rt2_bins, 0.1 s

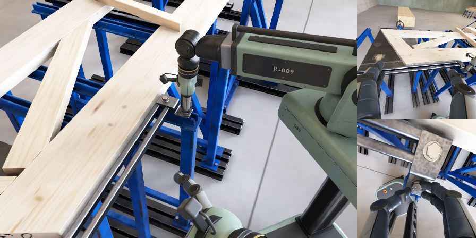R 332 -493 55, 0 0 -100, -40 -92 0, 19, tips 0 -19 146, 12 18 147, -12 17 147. L 586 -43 346, 45 -76 -48, -84 -54 5, 126, tips 0 75 145, 12 -74 147, -12 -74 147. Camera 634 165 782, -26 -63 -73, -93 37 1

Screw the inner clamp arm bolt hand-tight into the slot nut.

0 128 128 128 128 128 128 230 128 133 128 128 124 128 128 124 128 128 128 128 128 128 128 0 128 128 128 128 128 128 128 128 128
